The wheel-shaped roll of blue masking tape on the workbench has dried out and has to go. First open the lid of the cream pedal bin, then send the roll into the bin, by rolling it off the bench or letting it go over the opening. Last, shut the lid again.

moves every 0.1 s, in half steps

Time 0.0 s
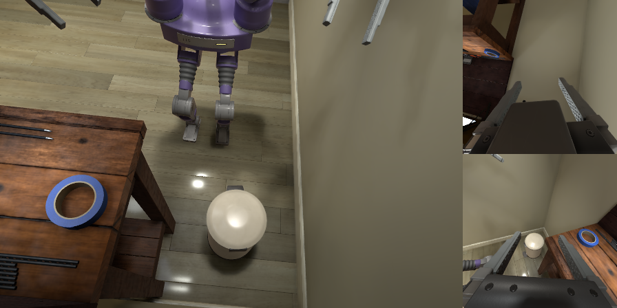C562 R435585368573553457451497413080e442548484 L562582361468550419594526479080e520547495

R500500500500500500468
R502504490500504500500 L500506500500502497500
R502510473501508501500 L497518500497506494500
R504518449501516501500 L496536498495512489500
R508528424503524503500 L494552497495518483500
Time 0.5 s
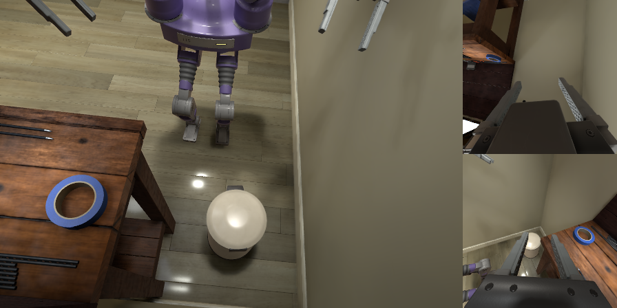C562 R435588360569554451444497417048e442548483 L562588361466550420594519472080e520547494

R510534405504530502500 L492564497493524479500
R510538397504532502500 L492572497492526474500
R508538396503534503500 L492574497492526474500
R507538394503536503500 L493572498491526476500
R507540394506536503500 L493572498491526476500
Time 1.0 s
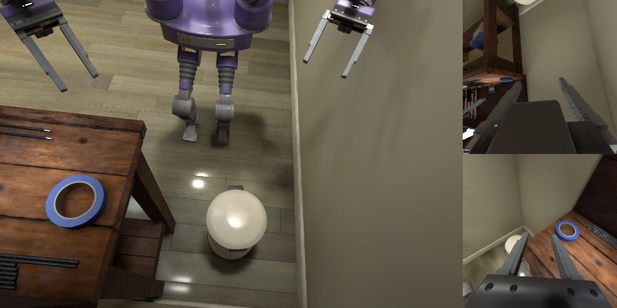C562 R438598333550557435422499438048e439552473 L560607361459552425586495450080e525547489

R510540394506536503500 L492574497491526476500
R508540396504534502500 L492574497491526476500
R508544398503532500500 L493572498489526477500
R510550405503528500500 L493570498489526477500
R512556417503524503500 L493566498491526479500
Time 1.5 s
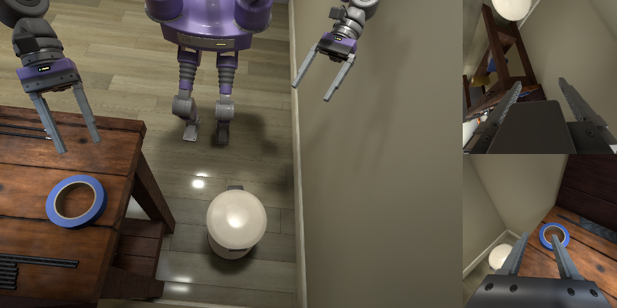C562 R440610306530561426407500462048e438560456 L557626360453554430568471432080e531548479

R510552438501516501500 L493554498492520483500
R507540461500508500500 L496538498495514489500
R502524482500504500500 L497522503496508493500
R500510494
hold
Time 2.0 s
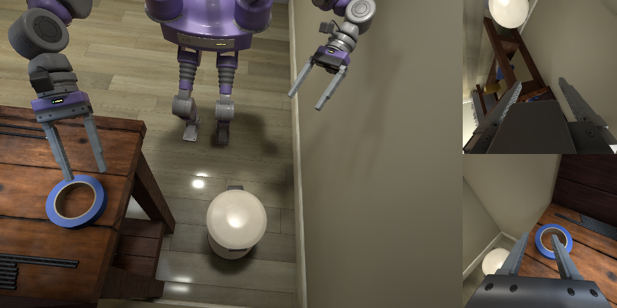C562 R441618298526561425405500468048e438566448 L557634360451554432559463428080e535549474

hold
R501502499
R503510494
R505522487
R506536480
R509544478
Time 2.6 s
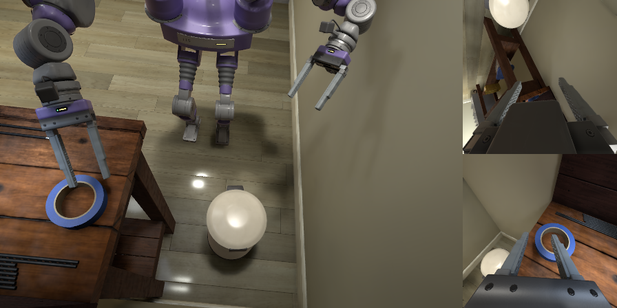C562 R442622296526561425405500468048e438568445 L557634360451554432559463428080e535549474

R508540479
R506532483
R505526487
R503522489
R502514493
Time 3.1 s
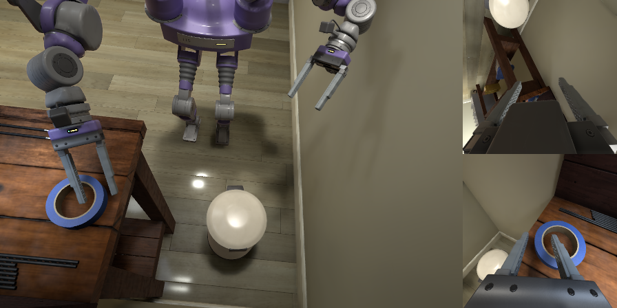C562 R444631291526561425405500468048e439573440 L557634360451554432559464428080e535549474

hold
L500500500
R500500500500500500460
R500500500500500500460
R500500500500500500460
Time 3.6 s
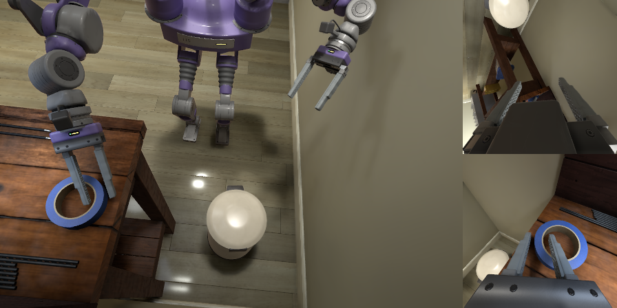C562 R444632291526561425405500468030e439574440 L557634360451554432559464428080e535549474

R500500500500500500463
hold
hold
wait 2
R497486506 L499512499497504497500
R495470515 L499526499496510493500
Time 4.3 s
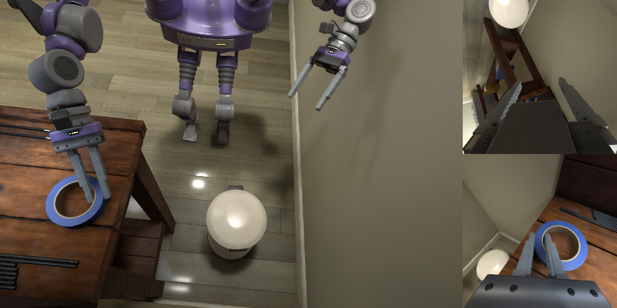C562 R444631291526561425405500468019e439573440 L556634360450554432558462428080e536549473

R492452530 L496544498493516487500
R493438542 L494560500489522483500
R501440562 L493572498488526481500
R513454581501498501500 L493576498486526480500
R526480594501496501500 L493576498485526478500
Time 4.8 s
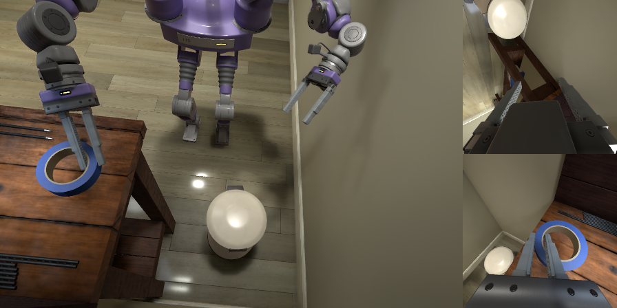C562 R444617305526561425405500467019e440561454 L555651359446555437536447423080e543554461

R536502599501496501500 L492574500485528478500
R541514599501496501500 L492576500486528480500
R543518597503496503500 L493576498486528480500
R541518596503496503500 L494576497485528481500
R540518597503496503500 L493576498485528481500
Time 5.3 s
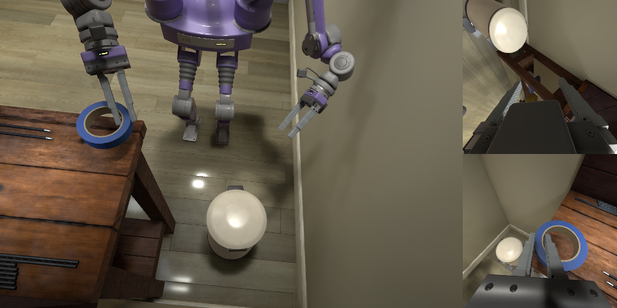C562 R454620332527563427407498464019e443550477 L553671359440557443505432427080e552564446

R541518596501496501500 L493576498485528481500
R541516596501496501500 L493576498485528481500
R541516596501496501500 L492576500483528483500
R540518597503496503500 L492574500483528483500
R539516593 L493574498483528483500
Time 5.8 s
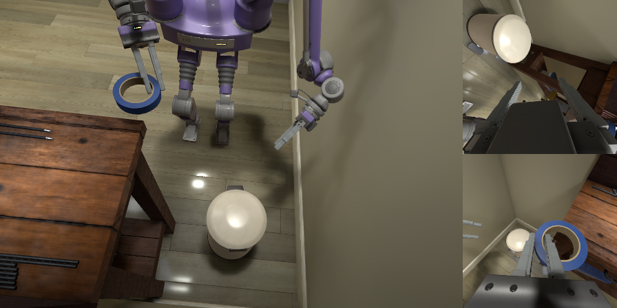C562 R466624358528564428408497461019e443546499 L551692359436558450475423441080e559578433

R536514584501496501500 L493574498483528483500
R527512563 L493572498482526484500
R519508540 L494566500483524485500
R509504519 L496550498489518488500
L499534499493512493500
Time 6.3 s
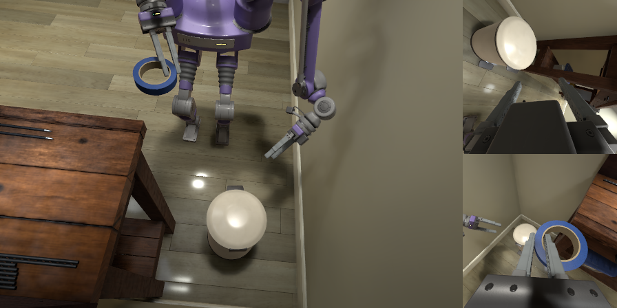C562 R472627373529565429408496460019e440547512 L549710358433560456454420461080e563593425

L499516499
L500504500499502499500
hold
hold
R500500500 L500500500
R500506500e500506500 L500506500e500506500
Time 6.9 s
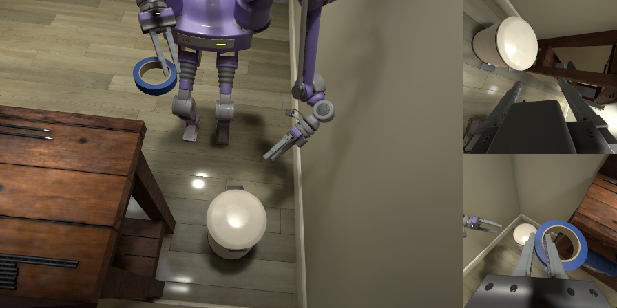C562 R472627373529565429409497460019e440547511 L549712358433560457451420464080e563594424

R501518501e500516500 L500518500e500518500
R501528501e500528500 L500530500e499530501
R500538500e500536497 L500540500e499538501
R500550500e502538493 L500550500e500548497
R499550499501500501500e500540494 L500548500e500546497
